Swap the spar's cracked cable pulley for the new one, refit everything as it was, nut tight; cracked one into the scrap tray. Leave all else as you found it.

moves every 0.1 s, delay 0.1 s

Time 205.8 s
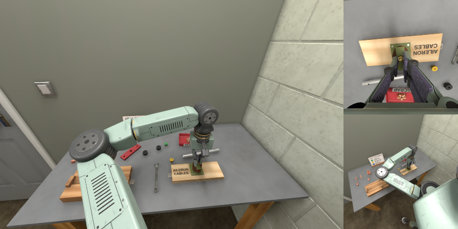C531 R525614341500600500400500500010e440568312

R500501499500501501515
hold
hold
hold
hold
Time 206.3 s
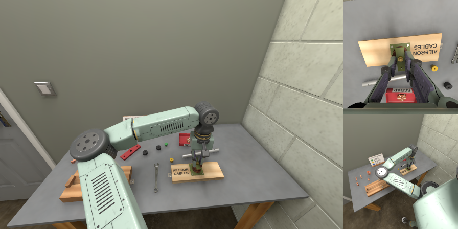C531 R525615341499600500400499501025e441568312

hold
hold
hold
R497491500500493499500
R492483500500484499500
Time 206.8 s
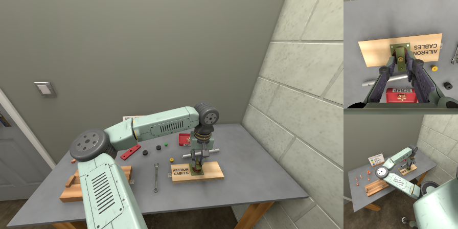C531 R525614341500600500400500498025e440567312

R482483500500469500500
R473490499499455500500
R468495499500447500500
R466497499500446500500e478482470
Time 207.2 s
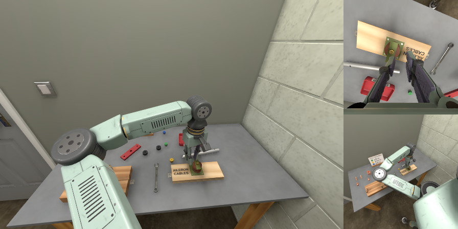C531 R515608341500600500418500443025e433561303

R467499499500447500500
R466500500500445500500
R467500499499446500500
R466501499499445500500
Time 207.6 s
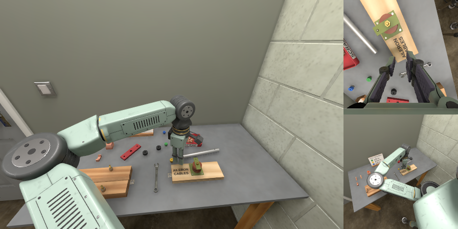C531 R501608340500600500483500402025e425554290

R468503500500447500500
R468505499500447501500e486500476
R469508499500447501500e487505479
R470513500500446500500
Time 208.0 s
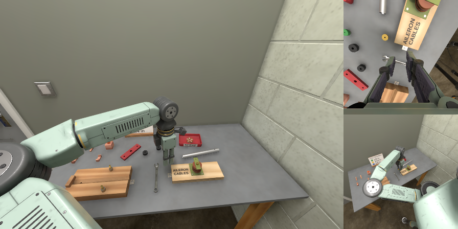C531 R487610340500600500557500418025e420553280

R474519500500447500500e492498480
R479523499500447500500e490512487
R486527499500448500500e493512493
R492527500500453501500e497504497
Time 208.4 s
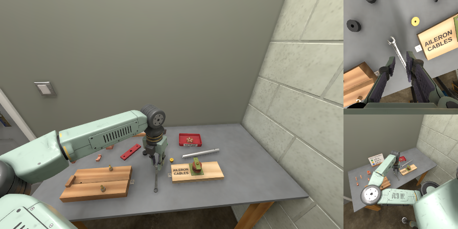C531 R478620339501600500598499480025e416556273

R497517500500471501500
R499506500500488500500
hold
hold
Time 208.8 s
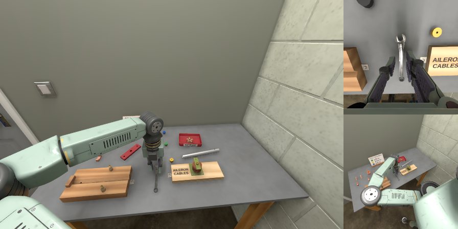C531 R477624339500600500600500506025e416555273

R501508501500499500500
R501517501500498500500
R501518500
R501514499
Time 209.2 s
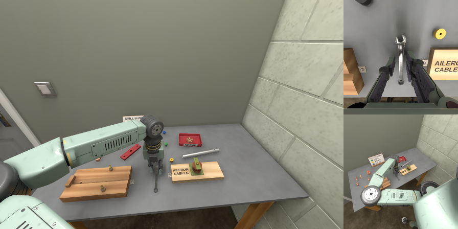C531 R477629339500600499600500508025e416557274

R500509500
R500505500
R500502500
R500501500500500500490
R500501500500500500490
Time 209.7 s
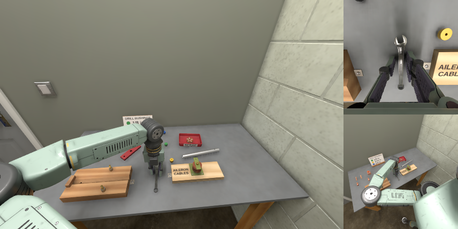C531 R477632340500600500600500508025e416558275

R500501500500500500490
R500501500500500500479
hold
hold
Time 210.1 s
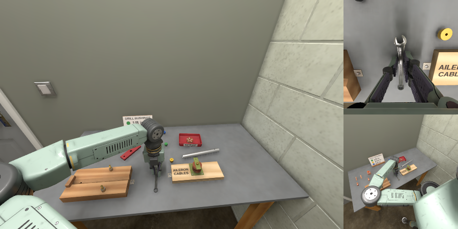C531 R477632340500600500600500508012e416558275

hold
hold
hold
hold
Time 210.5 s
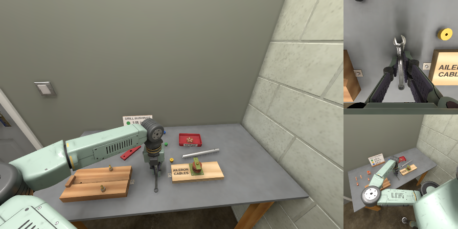C531 R477632340500600500600500508011e416559275

hold
hold
R500491500
R500480500
